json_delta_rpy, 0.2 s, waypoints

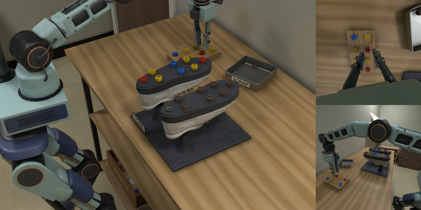R 709 161 80, 1 1 -100, 37 -93 -1, 31. Base. Camera -14 -1314 1044, 26 74 -62, 93 -37 -6

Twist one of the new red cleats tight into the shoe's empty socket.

{"arm": {"position": {"x": 1.2, "y": 0.7, "z": -2.7}, "rotation": {"roll": 0.1, "pitch": -0.2, "yaw": 0.0}}, "base": {"forward": -0.1, "left": 0.0, "turn_left": 0.0}}
